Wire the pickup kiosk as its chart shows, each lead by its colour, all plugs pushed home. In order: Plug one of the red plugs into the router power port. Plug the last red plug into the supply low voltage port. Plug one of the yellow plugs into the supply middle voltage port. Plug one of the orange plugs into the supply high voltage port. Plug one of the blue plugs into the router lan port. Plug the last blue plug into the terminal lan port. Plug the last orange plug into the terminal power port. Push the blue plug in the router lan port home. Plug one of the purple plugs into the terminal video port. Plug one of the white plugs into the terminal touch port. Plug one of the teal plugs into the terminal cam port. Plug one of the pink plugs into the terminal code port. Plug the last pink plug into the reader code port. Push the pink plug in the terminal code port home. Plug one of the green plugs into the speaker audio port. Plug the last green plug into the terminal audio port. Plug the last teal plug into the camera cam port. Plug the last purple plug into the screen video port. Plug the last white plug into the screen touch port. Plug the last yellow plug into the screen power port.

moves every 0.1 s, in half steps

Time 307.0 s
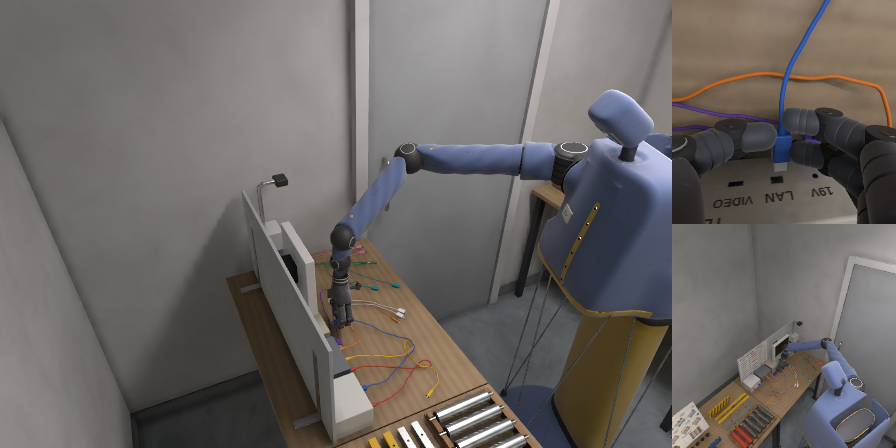C534 R496839580497598482536484408006t500482658i515507660m485515660e568711669

R497498497499500499500
R493500496496498499500
R491502495496496499500
R491502498
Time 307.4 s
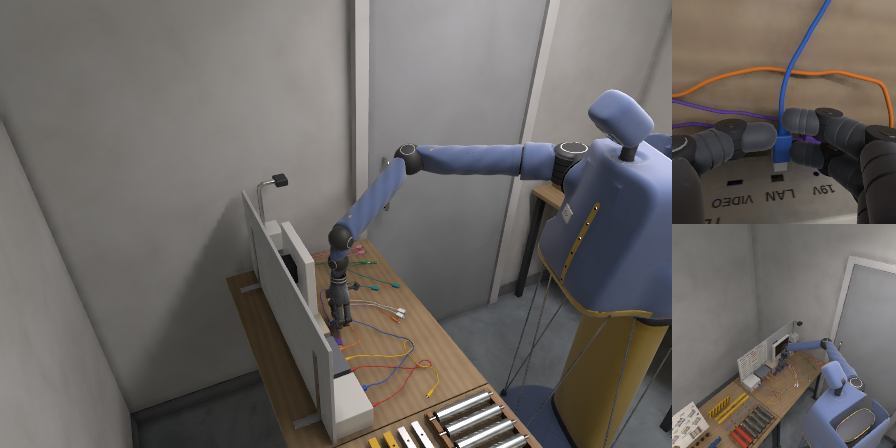C534 R495840580499598480537482409006t500482658i515507660m485515660e568712668

R491502495497498500500
R491500495496498499500
R493500496496496499500
R493500496
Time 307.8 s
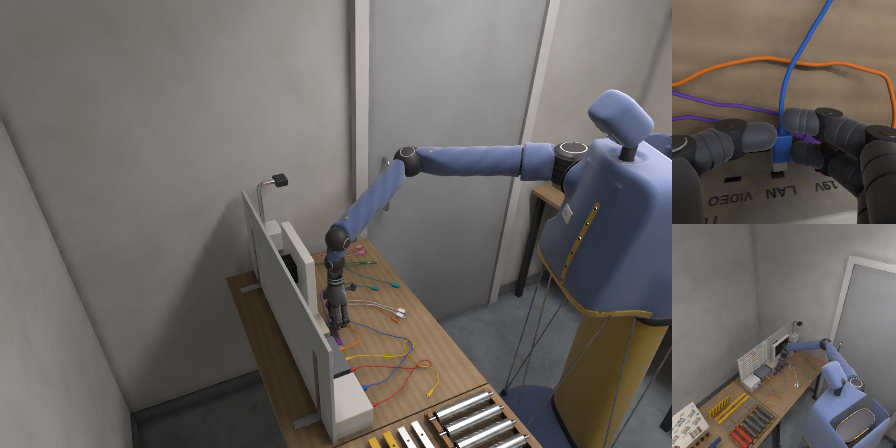C534 R493841579500597478538479410006t500482658i515507660m485515660e568713667

R491502498497498500500
R491502495497498500500
R493502496497498500500
R491502495
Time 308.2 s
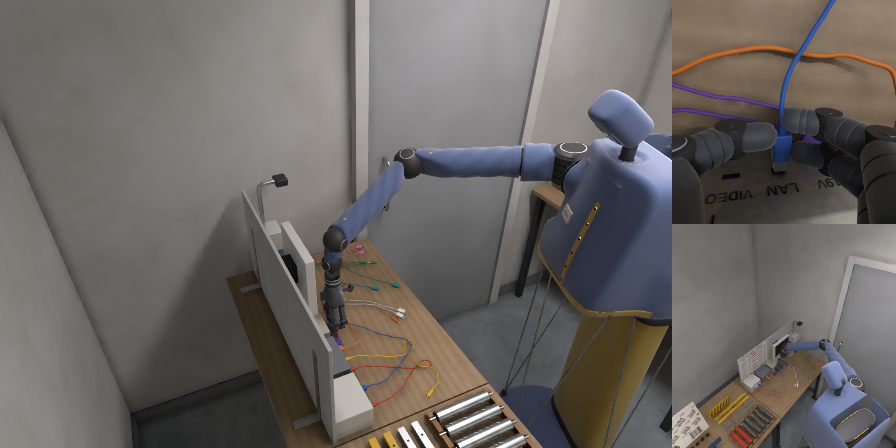C534 R491842578501597476540478411006t500482658i515507660m485515660e567715666

R491500495
R493498493
R493496493
R491496495
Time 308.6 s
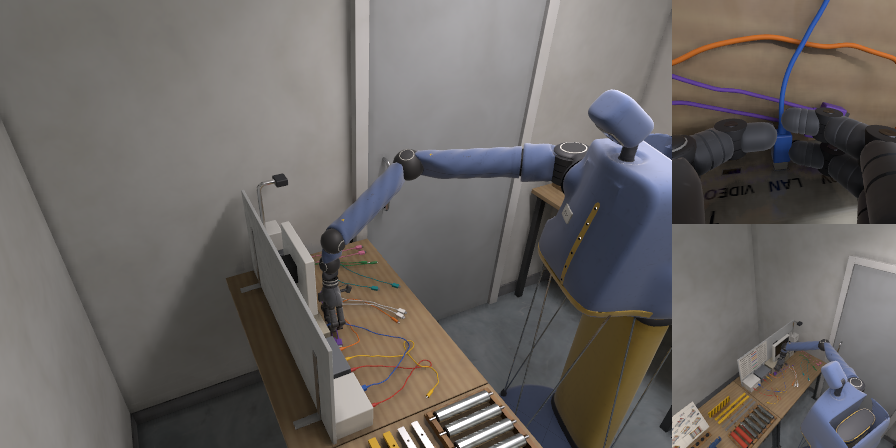C534 R489843578501597475540477411006t500482658i515507660m485515660e567715663

R490494493
R490496493
R486496492
R484496491
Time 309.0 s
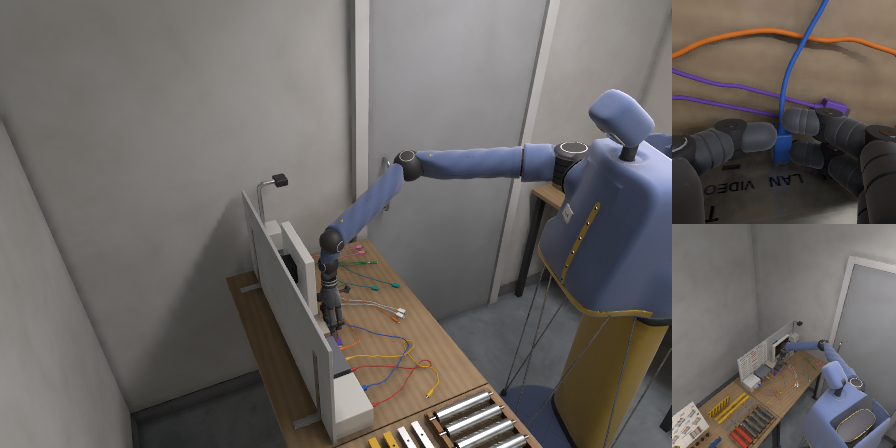C534 R488842577501597475540477411006t500482658i515507660m485515660e566716662

R481494491
R480496490
R481496491
R501496499
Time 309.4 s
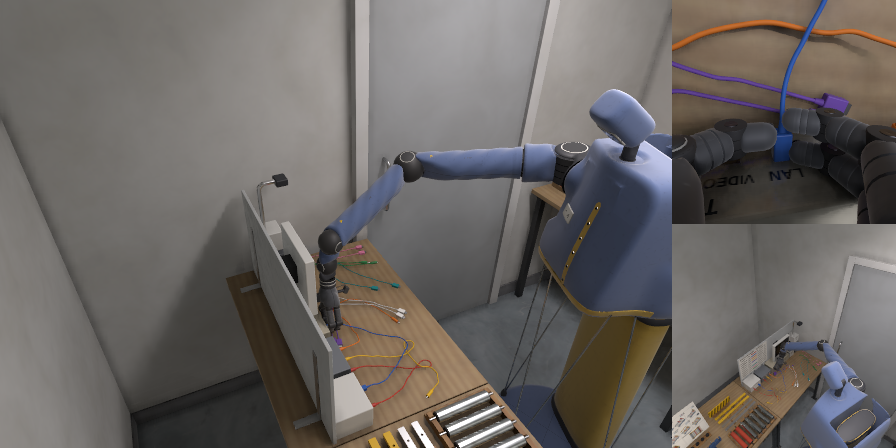C534 R486842577501597476540477411006t500483658i515508660m485515660e566716660

hold
hold
R500496497
hold
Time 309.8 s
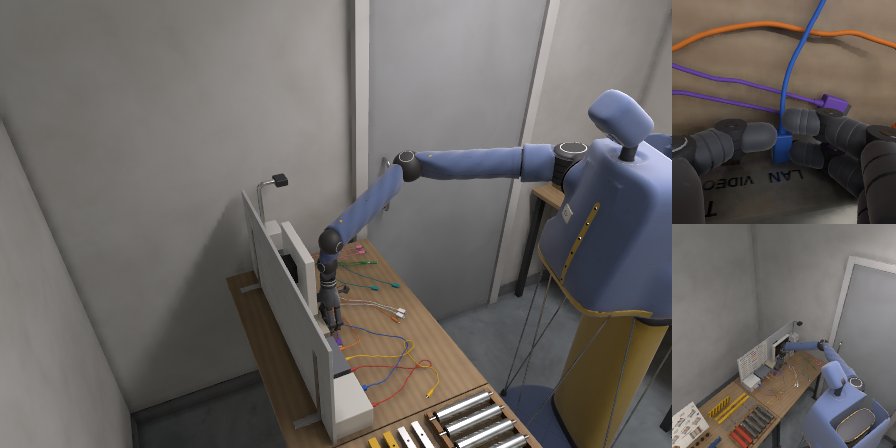C534 R487842577501597475540477411006t500483658i515508660m485515660e566716661

hold
R500496497t500516491i500486492m500486493
R501496499t500509495i500495496m500493496
Rt500499499i500508499m500502499
Rt500495501i500513500m500506500
Rt500494501i500513500m500506500
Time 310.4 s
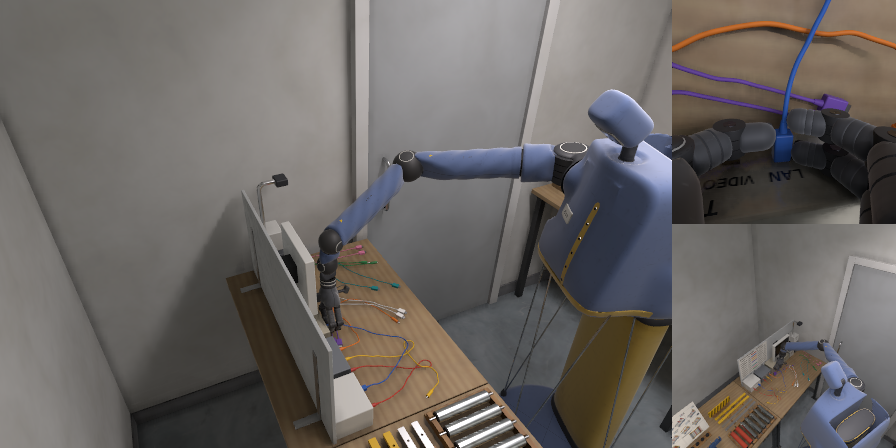C534 R487842577501597475540477411010t500482658i515512659m485517660e566716662

Rt500494501
Rt500498500i500503500
R506494500m500500501
R510480504t500501500m500499500
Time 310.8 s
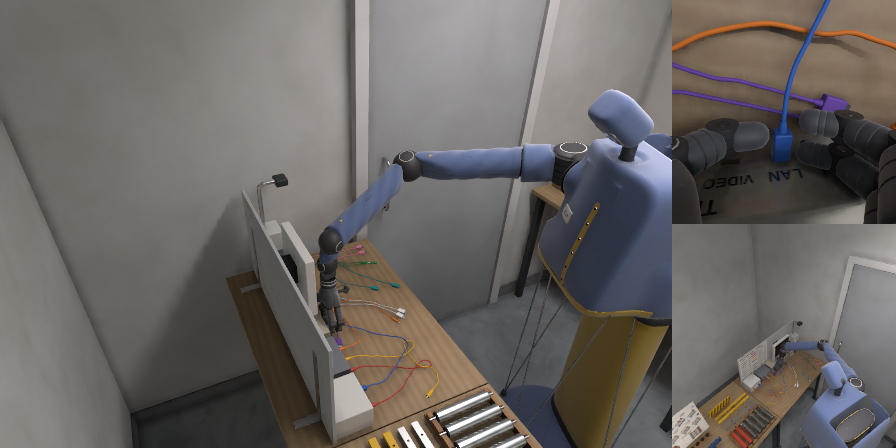C534 R487842577501597475540477411023t500476659i515522660m485522660e566715662

R520464510501498499500
R547460529501494499500
R571464547501488499500
R569474555503470500500
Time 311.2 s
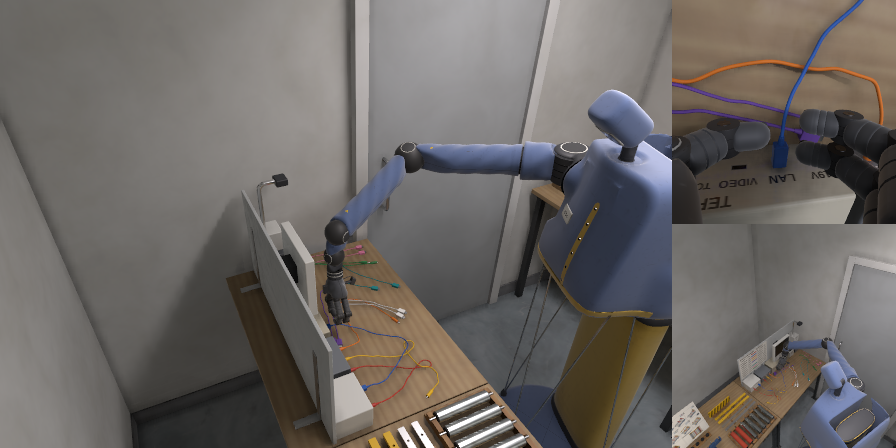C534 R495835583502597476544478413022t500477659i515522660m485521660e569710673

R553482552506454500500e508462524
R533488547507444501500
R517492546507440501500
R505494548507440501500
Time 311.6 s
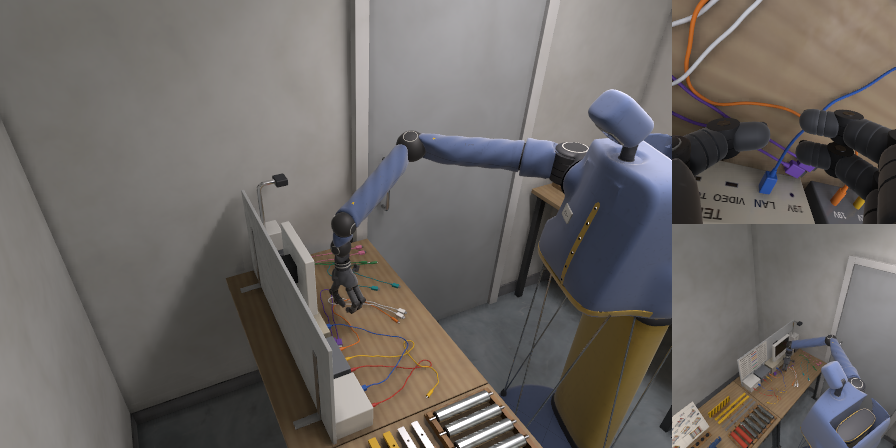C534 R503833594508598482574482435022t500477659i515522660m485521660e571702678

R495494547507440504500
R489494544507440504500
R486496542506440505500e489468465
R485496540505440507500
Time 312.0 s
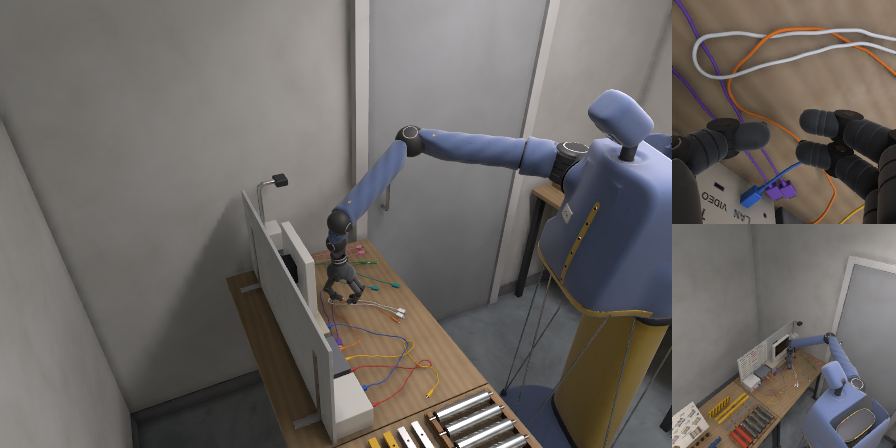C534 R501832604511599490595487473022t500477659i515522660m485521660e569695673

R485496540505440507500
R485496540505442507500e497498492
R483496542503442508500e502508507
R485498546502440507500e503514514
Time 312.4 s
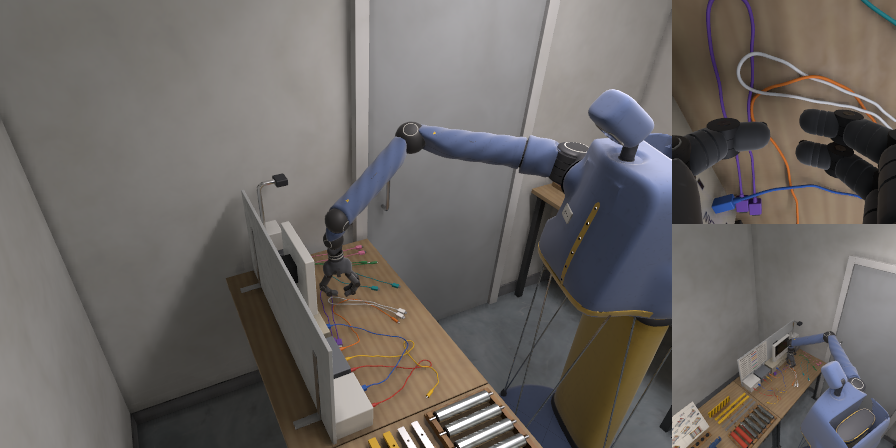C534 R497832613508600497598492516022t500477659i515522660m485521660e569691673

R482496546500440508500e505510515
R481496548500442508500e508516527
R480498552500446508500e508514524
R474498561499456507500e508510521
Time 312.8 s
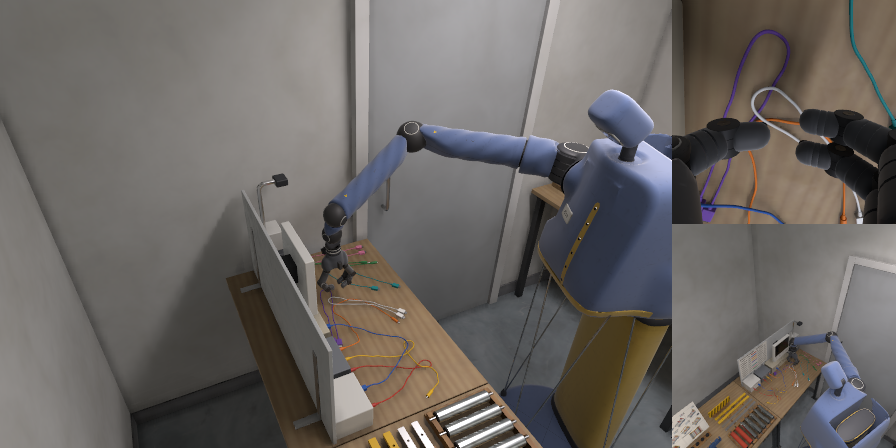C534 R493832623504600499585497552022t500477659i515522660m485521660e571693679

R471496563499468504500e508520524
R475498553499484501500e505530515
R482498535e499518504
R491496513501500501500
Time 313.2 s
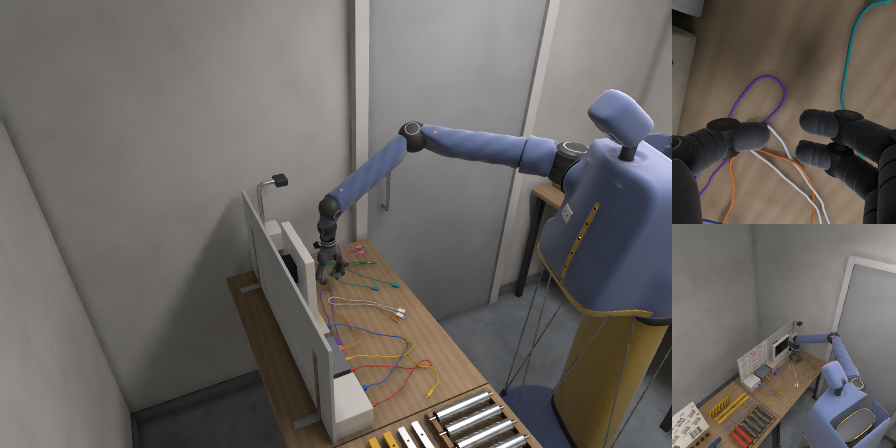C534 R487833636502600498573500568022t500477659i515522660m485521660e573695683

R499494501
hold
hold
R503498500
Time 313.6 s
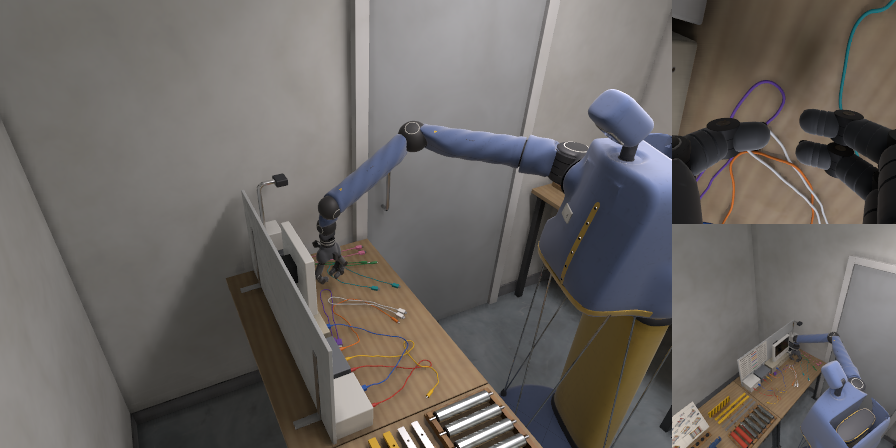C534 R486832636502600499573499568022t500477659i515522660m485521660e573695683

hold
hold
R503496500
hold
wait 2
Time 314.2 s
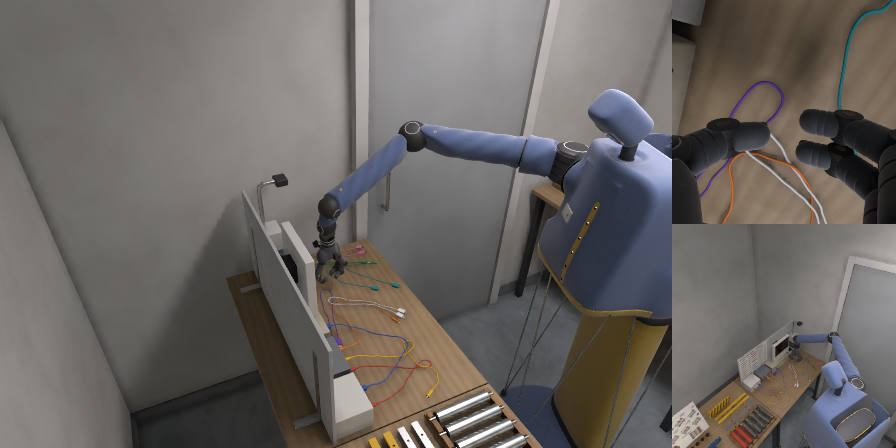C534 R486832637502600499573499568022t500477659i515522660m485521660e573695683

R503508497t500505500i500496501m500496500
R503520497
R501538496t500499500i500501500m500499500
R500550494t500502499i500497499m500497499
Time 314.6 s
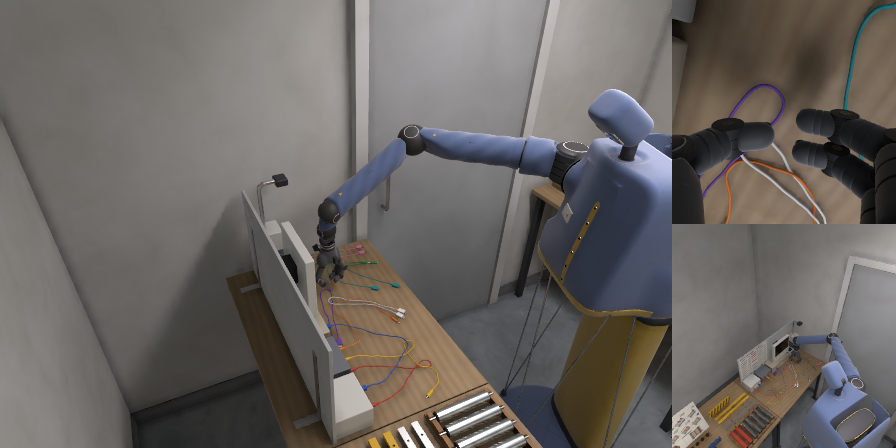C534 R486839636502600499573499568017t500479659i515520660m485518660e572698681

R501554496t500501500i500498500m500499500
R501548499500500503500t500503499i500496499m500497499
R503536500t500506497i500494498m500494498
R503518500t500500501i500500501m500500501
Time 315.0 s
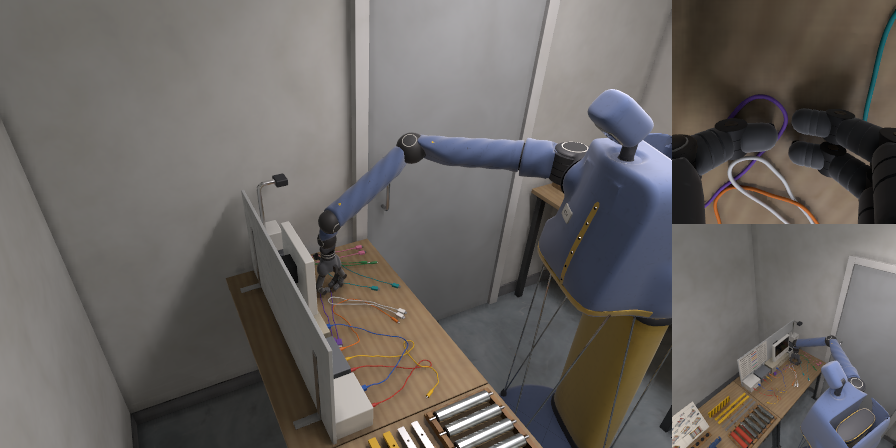C534 R486848636502600499573500568010t500483657i515516659m485515659e571705679

R504506498t500498501i500501501m500502501
hold
Ri500501500
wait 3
R503494497
